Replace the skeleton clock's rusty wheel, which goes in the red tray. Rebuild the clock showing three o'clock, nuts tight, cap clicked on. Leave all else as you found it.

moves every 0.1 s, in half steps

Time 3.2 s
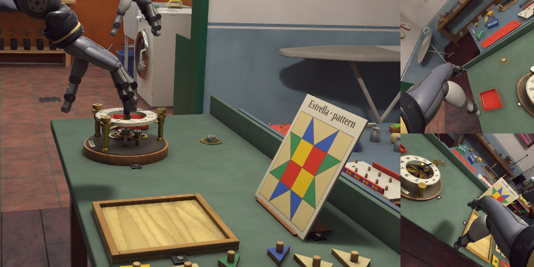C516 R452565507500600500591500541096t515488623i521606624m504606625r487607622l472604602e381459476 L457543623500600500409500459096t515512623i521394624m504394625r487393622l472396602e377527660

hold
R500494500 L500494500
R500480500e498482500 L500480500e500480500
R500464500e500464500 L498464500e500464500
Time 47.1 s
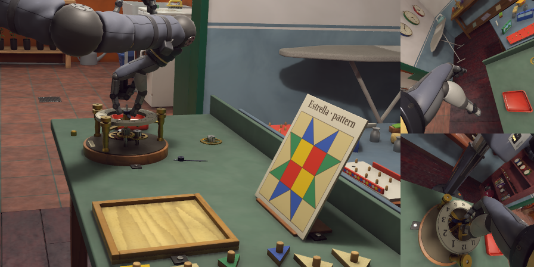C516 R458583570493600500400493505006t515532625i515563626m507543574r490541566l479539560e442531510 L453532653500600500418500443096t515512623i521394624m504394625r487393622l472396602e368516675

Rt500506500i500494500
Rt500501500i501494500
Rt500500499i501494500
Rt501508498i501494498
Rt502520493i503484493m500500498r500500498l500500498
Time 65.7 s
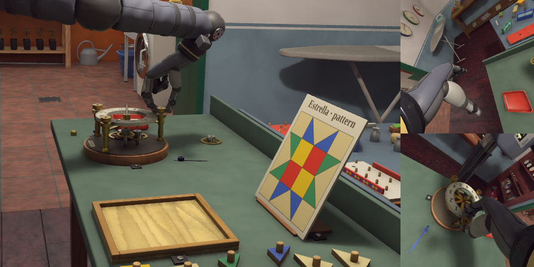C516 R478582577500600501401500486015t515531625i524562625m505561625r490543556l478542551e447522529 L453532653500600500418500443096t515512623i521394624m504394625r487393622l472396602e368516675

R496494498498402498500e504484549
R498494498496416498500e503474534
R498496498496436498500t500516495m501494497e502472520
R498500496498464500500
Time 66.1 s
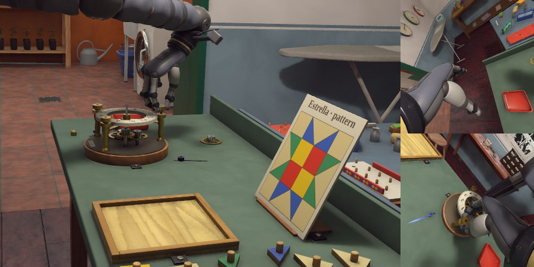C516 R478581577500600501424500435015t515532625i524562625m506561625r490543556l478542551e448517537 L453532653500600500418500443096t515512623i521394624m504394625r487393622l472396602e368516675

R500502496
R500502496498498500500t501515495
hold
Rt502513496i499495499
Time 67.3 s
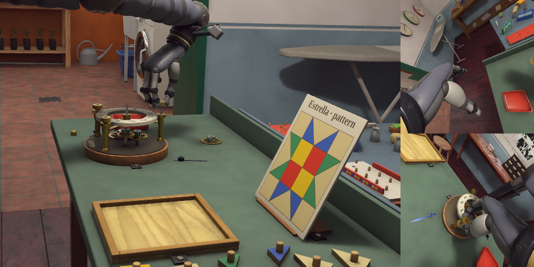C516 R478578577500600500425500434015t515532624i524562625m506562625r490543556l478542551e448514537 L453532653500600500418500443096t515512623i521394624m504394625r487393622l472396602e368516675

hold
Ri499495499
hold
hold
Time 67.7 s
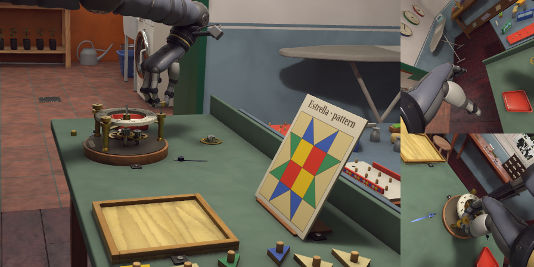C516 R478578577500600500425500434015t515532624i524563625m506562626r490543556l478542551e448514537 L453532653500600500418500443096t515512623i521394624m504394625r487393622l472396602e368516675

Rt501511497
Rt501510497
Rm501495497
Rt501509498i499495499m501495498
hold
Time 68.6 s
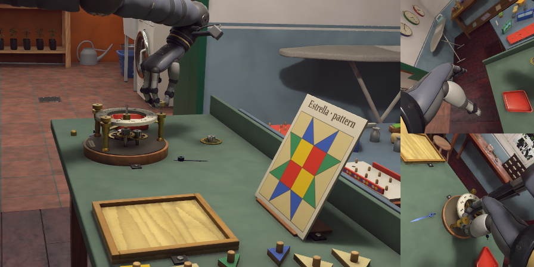C516 R478578577500600500425500434016t515532624i524562625m507562625r490543556l478542551e448515537 L453532653500600500418500443096t515512623i521394624m504394625r487393622l472396602e368516675

Rt501509498
Rt502512497i499495499m499494498
Rt502513496
hold
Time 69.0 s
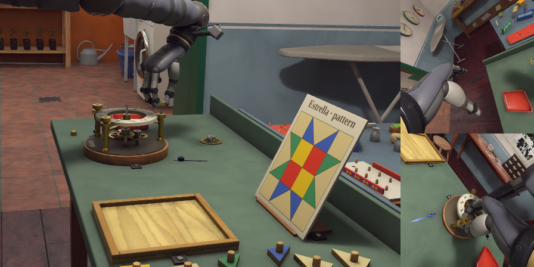C516 R478578577500600500425500434015t515532624i524563625m506562626r490543556l478542551e448515537 L453532653500600500418500443096t515512623i521394624m504394625r487393622l472396602e368516675

R500498496500504500500m500494497
R499494490500514500500t501510497i499494498e501492488
R498492476500534500500e501488470
R498496456500558498500e499498440
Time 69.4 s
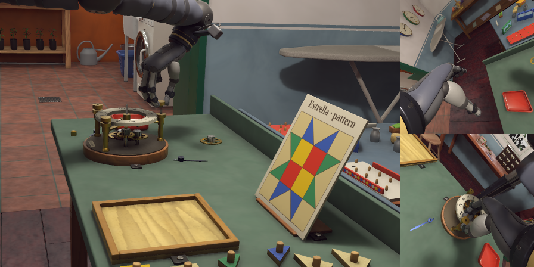C516 R477577573500600500414500449015t515532624i524563625m506562625r490543556l478542551e448514533 L453532653500600500418500443096t515512623i521394624m504394625r487393622l472396602e368516675

R497504442500576498500e495504417
R498512434502586500500e489510403
R498514432502592500500t501513496i499494498m500494498e479510392
R496516429502594500500t501512497e470508385
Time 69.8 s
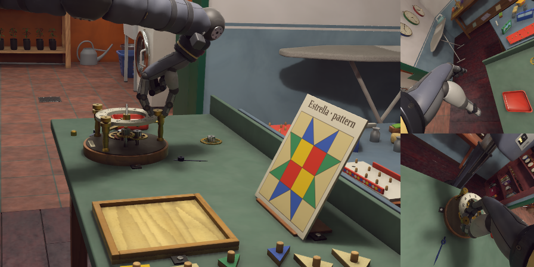C516 R477580559501600500401501512015t515532624i524563625m506562625r490543556l478542551e446515513 L453532653500600500418500443096t515512623i521394624m504394625r487393622l472396602e368516675

R496516431502592500500t501513496
R496520429502592500500t501514496i498493498m500493497
R496522429500592498500t501513496i499494498
R496522431500592498500t501514496i499493498
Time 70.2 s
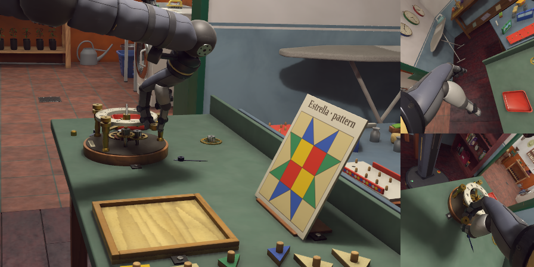C516 R476585543502600499432502573015t515532624i524562625m506562625r490543556l478542551e435516488 L453532653500600500418500443096t515512623i521394624m504394625r487393622l472396602e368516675

R496522431502592500500t502516495i499492498m500492497
R496524431504592500500t502517495
R496528431502592498500
R498530432502592498500t502516495i498492497
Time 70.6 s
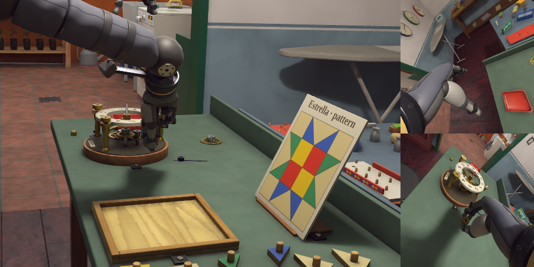C516 R476590528502600499495501600015t515533624i524563625m506562625r490543556l478542551e419513469 L453532653500600500418500443096t515512623i521394624m504394625r487393622l472396602e368516675

R498534432502592498500
R496538433502592498500t502514496
R497542444502578498500i498493498e458486472
R499546462502552498500
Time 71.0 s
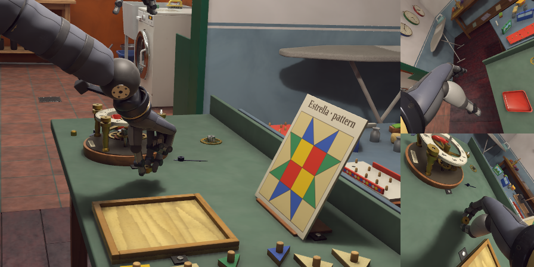C516 R475599515502600500554499584015t515532625i523563625m506562625r490543556l478542551e406508461 L453532653500600500418500443096t515512623i521394624m504394625r487393622l472396602e368516675

R502544480502530498500m500493497
R501534492t501510497i499495498m500495498
R500518498
R500506500498500500500
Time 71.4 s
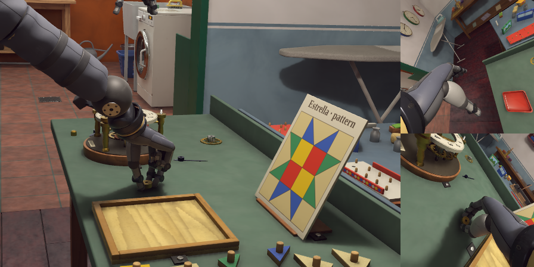C516 R475605513502600500561498579015t515532625i523563625m506562625r490543556l478542551e407509461 L453532653500600500418500443096t515512623i521394624m504394625r487393622l472396602e368516675

Ri499494499
Rt501512497m500494498
hold
R500502500t500507498i499497499m500497499
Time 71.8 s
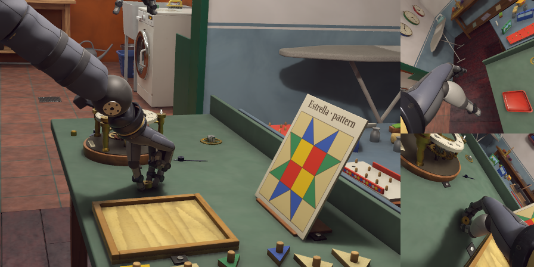C516 R475605513502600500561499579015t515532625i523563625m506562625r490543556l478542551e407509461 L453532653500600500418500443096t515512623i521394624m504394625r487393622l472396602e368516675

Rt500501500i500500499m500499500
Rt500498500i500502500m500501500
Rt500497500i500503500m500502500
R498496500t500496500i500503500m500503499
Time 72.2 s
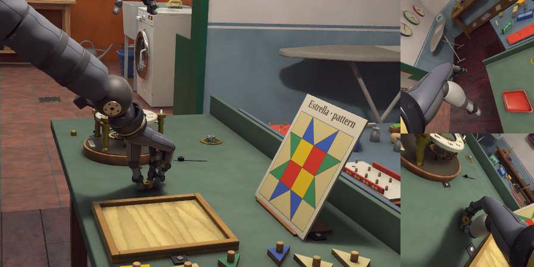C516 R475605513502600500561499579019t515531624i524566625m506564626r490543556l478542551e407509461 L453532653500600500418500443096t515512623i521394624m504394625r487393622l472396602e368516675

R498482500t500491500i500506500m500506499r500499502l500499501
R495466508500504500500r500498504l500498504
R488452521500514500500t500496500i500502500r500497505l501497504
R481450532500522500500r500499506l501498505
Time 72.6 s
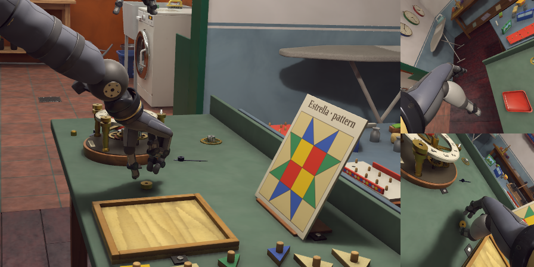C516 R473597516502600499567499575032t515523625i524570625m506570625r490540560l478539554e404506460 L453532652500600500418500443096t515512623i521394624m504394625r487393622l472396602e368516675

R479460538502524500500
R478468540502526500500r500500504
R480472540500526500500l501500502e489506493
R478470546500530502500r500500502e489520491
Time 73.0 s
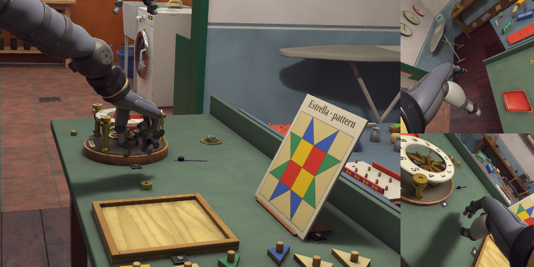C516 R469590525502600499580499561031t515524625i524570625m506570625r490540565l479539558e401504458 L453532653500600500418500443096t515512623i521394624m504394625r487393622l472396602e368516675

R471464560502540502500r500500502l500500502e502524498
R464462569502548500500
R459458579500552500500l500500501
R456460584500556502500
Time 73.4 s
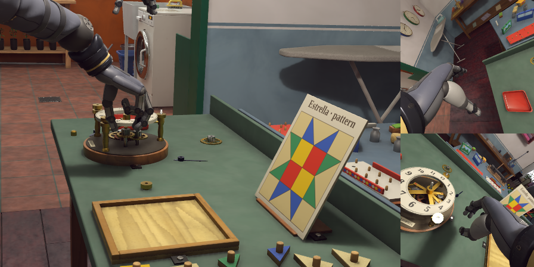C516 R460582540501600500596499529031t515524625i524570625m506570625r490540566l478539559e405509460 L453532653500600500418500443096t515512623i521394624m504394625r487393622l472396602e368516675

R456462586502558502500
R456464586502558500500
R454466588500558502500e620526619
R452472590500560504500
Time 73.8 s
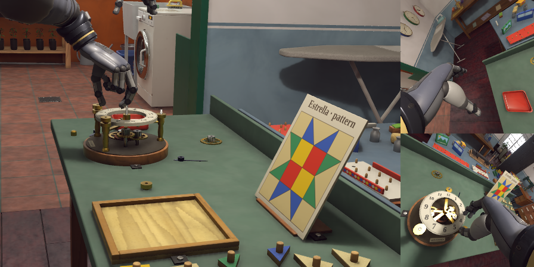C516 R451574559501600501599499485031t515524625i524570625m506570625r490540566l479539559e428515478 L453532652500600500418500443096t515512623i521394624m504394625r487393622l472396602e368516675

R450478590498560504500
R450486588498558504500e581502670
R457500579498552502500e557482656
R466512561498540502500e534474619
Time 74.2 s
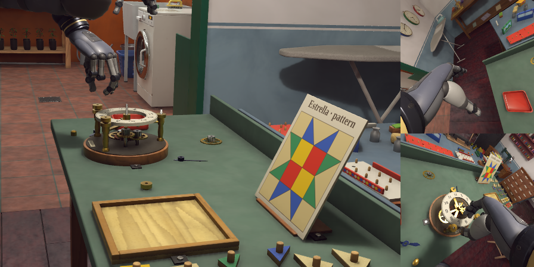C516 R441572577501600500585499448031t515524625i524570625m506570625r490540566l479539559e446515513 L453532653500600500418500443096t515512623i521394624m504394625r487393622l472396602e368516675

R479524532500522502500e514480568
R493526509500508502500e506482527
R500516500
hold
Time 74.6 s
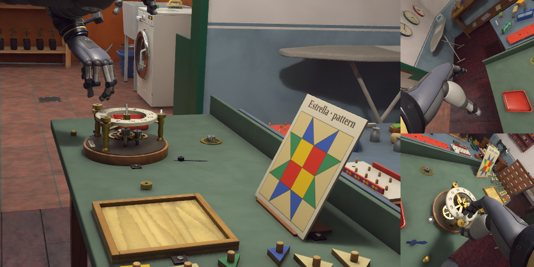C516 R440576579500600500582500442031t515524625i524570625m506570625r490540566l479539559e447512523 L453532652500600500418500443096t515512623i521394624m504394625r487393622l472396602e368516675

hold
hold
hold
hold
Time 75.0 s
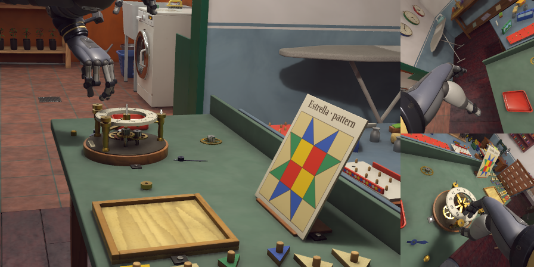C516 R439576580500600500582500442031t515524625i524570625m506570625r490540566l479539559e447512522 L453532653500600500418500443096t515512623i521394624m504394625r487393622l472396602e368516675

hold
hold
R498502500
R498514500e502492504
R500528498e501490510
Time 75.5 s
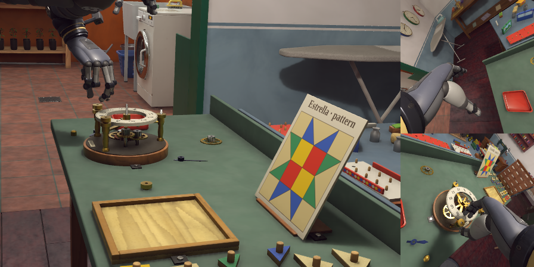C516 R439577580500600500582500442031t515524625i524570625m506570625r490540566l479539559e447511523 L453532653500600500418500443096t515512623i521394624m504394625r487393622l472396602e368516675

R500528498e501496508
R500524500
hold
R500504500
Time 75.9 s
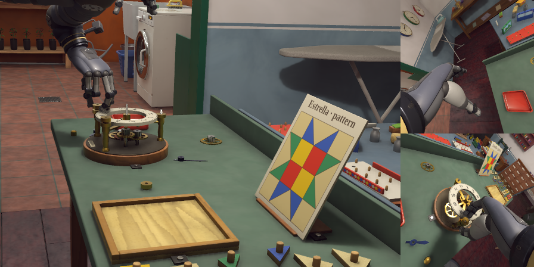C516 R439582579500600500582500442031t515524625i524570625m506570625r490540566l479539559e448511524 L453532653500600500418500443096t515512623i521394624m504394625r487393622l472396602e368516675

hold
hold
R496500480
R496500459
R508498455
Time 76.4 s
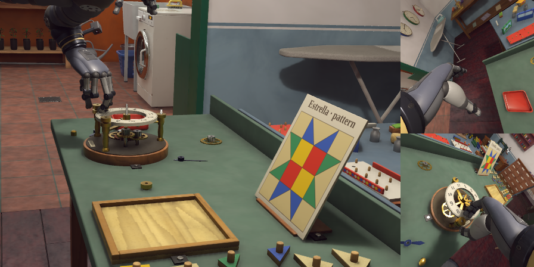C516 R439582575500600500582500442031t515524625i524570625m506570625r490540566l479539559e447512520 L453532653500600500418500443096t515512623i521394624m504394625r487393622l472396602e368516675

R525498462i500501500
R538500479
R544500498
R540500520
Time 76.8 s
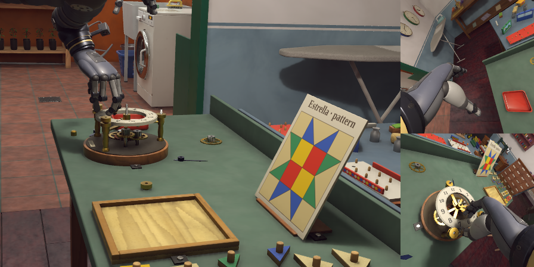C516 R446582570499600500582500442032t515523625i524570625m506570625r490540566l479539559e445511512 L453532652500600500418500443096t515512623i521394624m504394625r487393622l472396602e368516675

R529500535e507496529
R510500545i501500500e510496543
R499500556i502501501e512498551
R483502551500498500500i502503501e508504551 L505506508
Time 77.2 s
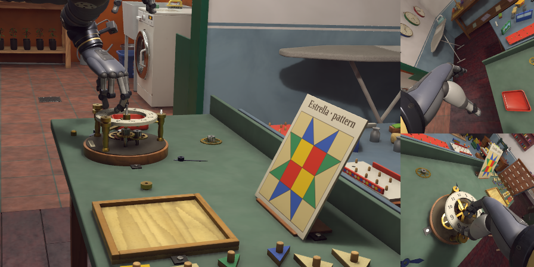C516 R449582578500600500581500442029t515525624i523569625m506570625r490540566l479539559e447510520 L453531652500600500417500444096t515512623i521394624m504394625r487393622l472396602e368516675

R465502527t500498500i501501500e505504535
R462498493
R471498467
R483500464i500497500
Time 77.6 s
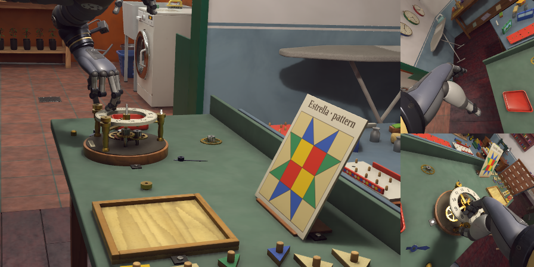C516 R442582579500600500582500442034t518522625i524571625m506570625r490540566l479539559e447511522 L453532653500600500418500443096t515512623i521394624m504394625r487393622l472396602e368516675

R495502469i500499500
R506502474t496506499
R516502477t497508499
R523500484t499510499
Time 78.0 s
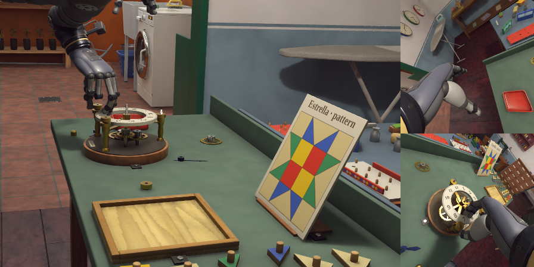C516 R442582574500600500582500442037t512518625i524570625m506570625r490540566l479539559e446511517 L453532653500600500418500443096t515512623i521394624m504394625r487393622l472396602e368516675

R528500496t502511499 L502500498
R525498510t504510499
R518498520t505506499
R508500527t506501500
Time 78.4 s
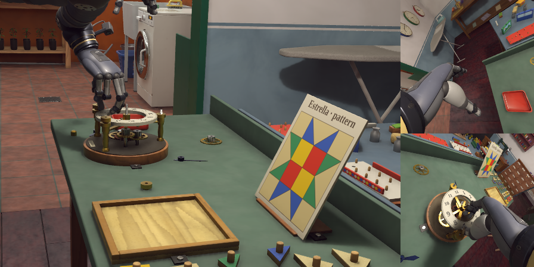C516 R447582574500600500582500442024t512531623i524570625m506570625r490540566l479539559e446511516 L453532652500600500417500443096t515512623i521394624m504394625r487393622l472396602e368516675

R496500526t505497501
R484500521t504493502
R479502512t502490502
R474502502t499487502e503496512
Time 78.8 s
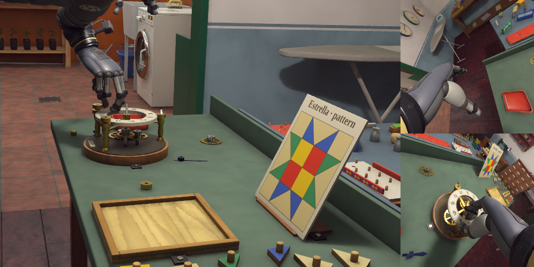C516 R446582579500600500581500442021t521534622i524570625m506570625r490540566l479539559e447511521 L453532653500600500418500443096t515512623i521394624m504394625r487393622l472396602e368516675

R473502492t496486502
R478500482t493486502
R486502473t490490501
R501502470t489496500
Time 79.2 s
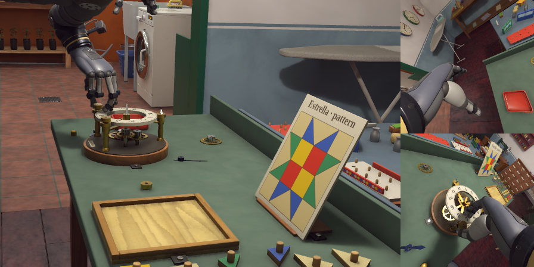C516 R441582576500600500582500442039t519516625i524570625m506570625r490540566l479539559e447511520 L453532653500600500418500443096t515512623i521394624m504394625r487393622l472396602e368516675

R514500475t491502500
R521500486t494506500
R524500498t497509500
R523500510t501510499
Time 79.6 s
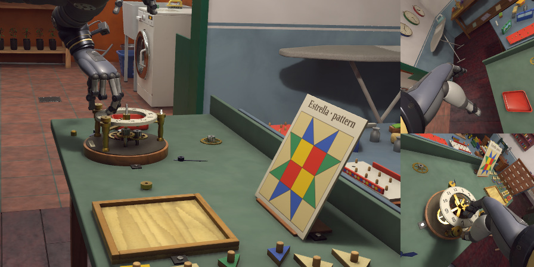C516 R445582573500600500582500442040t507515625i524570625m506570625r490540566l479539559e446510515 L453532652500600500418500443096t515512623i521394624m504394625r487393622l472396602e368516675

R518500520t505510499
R508500525t509508500
R500498528t513504501
R488498527t514499502
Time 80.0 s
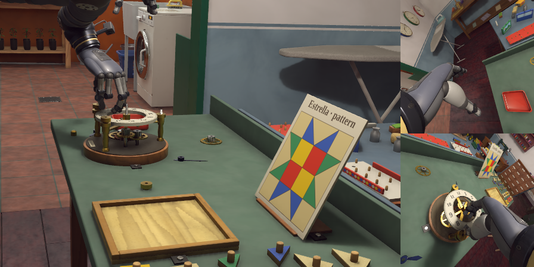C516 R447582576500600500582500442022t509533622i524570625m506570625r490540566l479539559e447511518 L453532652500600500417500444096t515512623i521394624m504394625r487393622l472396602e368516675

R474502520t511492502
R461504513t506488502
R455504506t501484503
R468504501t496485502
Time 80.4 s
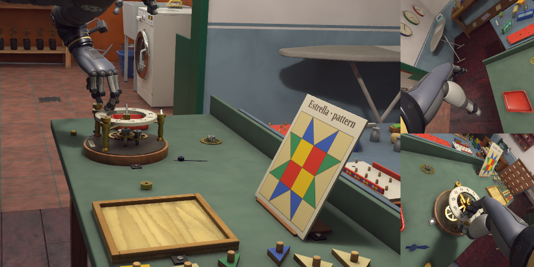C516 R441582580500600500582500442028t523527624i524570625m506570625r490540566l479539559e448512523 L453532653500600500418500443096t515512623i521394624m504394625r487393622l472396602e368516675

Rt494491501
R498500500t495499500
Rt496503500
Rt497506500i500496500m500497500
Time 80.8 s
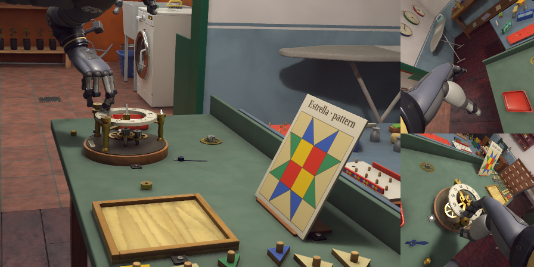C516 R440582579500600500582500442034t516521625i524570625m506570625r490540566l479539559e448512524 L453532653500600500418500443096t515512623i521394624m504394625r487393622l472396602e368516675

R498500500500496500500t499513500i500495500m500490500e500494500
R498500500500492500500e500490498
R500500500500490500500t500506500i500495500m500496500
R500500500500486500500t500499499i500495500
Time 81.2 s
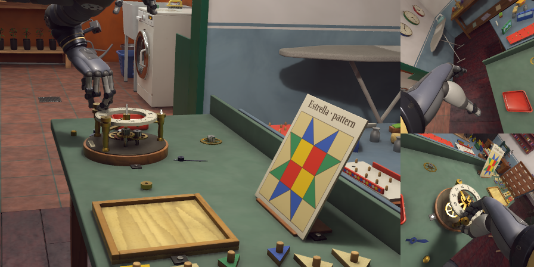C516 R439582580500600500584500446019t515529625i524565625m506562625r490540566l479539559e448511523 L453532653500600500418500443096t515512623i521394624m504394625r487393622l472396602e368516675

R500500500500480500500t500504499i499500500m500499500
R502500498500474500500t500510497i499499499m500496499r500500499l500500499
R500498498500458500500t501517495i499496498m500493497r500500497l501500498
R500498498500438500500t501520494i499493498m500492497l501501497
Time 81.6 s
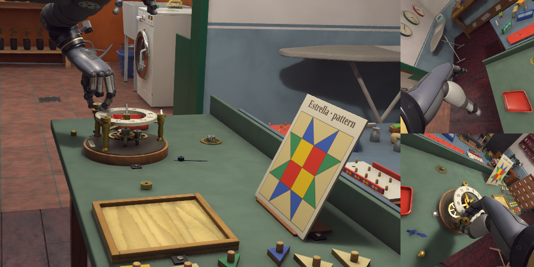C516 R439582580500600500594500466017t516530624i523563625m506561625r490540565l478539558e447510519 L453532653500600500418500443096t515512623i521394624m504394625r487393622l472396602e368516675

R502500498500416500500r500500497e481482420
R502500500502400500500r500500497l501501497
R502498500502390500500r500500497e452486379
R502498500502390500500r500500497l500500498
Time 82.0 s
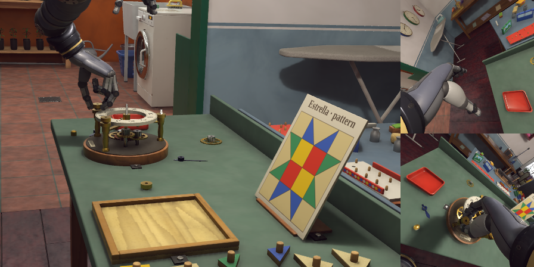C516 R439582579499600499594501535015t516532624i523563625m506561625r490540561l479540555e440507498 L453532652500600500418500443096t515512623i521394624m504394625r487393622l472396602e368516675

R500500500502400498500r500500497l500500498
R500500500502412498500e456496434
R500500500500422500500t500517495r500501497l500501498
R500500502500432500500
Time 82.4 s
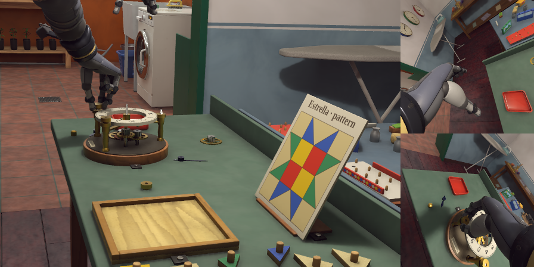C516 R439582579500600499550501586015t516532624i523563625m506561625r490540559l479540553e431505483 L453532652500600500418500443096t515512623i521394624m504394625r487393622l472396602e368516675

R500500502502440500500
R500500500500444500500
R500500500500444500500t500516495r500501499l500501499
R500500502500444500500t499511497i500495499m500495498e507502509
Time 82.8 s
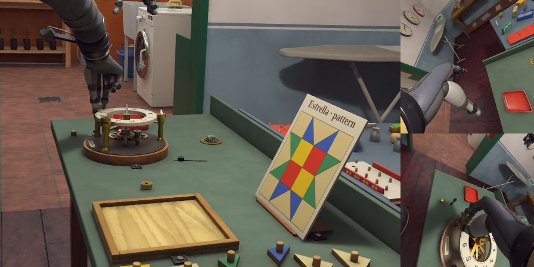C516 R440582579500600499509501600015t516532624i523563625m506561625r490541557l478541552e431502483 L453532653500600500418500443096t515512623i521394624m504394625r487393622l472396602e368516675

R498500500500444500500t499510497m500496498e507516507
R498500500500442500500t499512497m500495498r499501499e511522511
R498502500500434500500t499509497i499496498m500496498e518530524
R498500500500418500500e527532537
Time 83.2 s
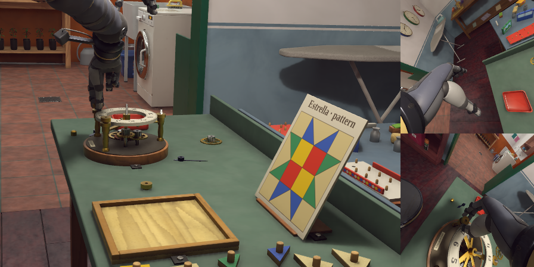C516 R440582579500600500466501594016t515532625i524563625m506562625r490543556l478542551e433507486 L453532653500600500418500443096t515512623i521394624m504394625r487393622l472396602e368516675

R498500500500402500500t499510497m500495498
R498500500500394502500t500510497i499495499
R498500500500390500500t501511497m500494498
R498500500500388500500e538500592
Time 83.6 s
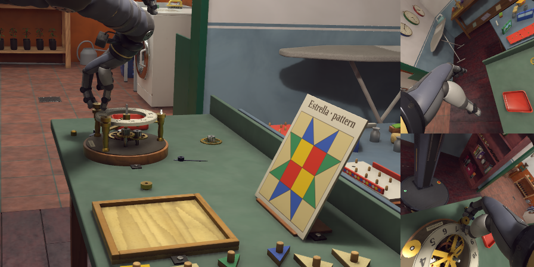C516 R440582580500600500410500543016t515532624i523563625m506562625r490543556l478542551e442511501 L453532653500600500418500443096t515512623i521394624m504394625r487393622l472396602e368516675

R498500500498388500500t501513496i499494498m500493497
R498500498498390500500t501515496m500493497e524496590
R498500498500396500500t501517495i499493498m500492497e517488584
R498500498498412498500
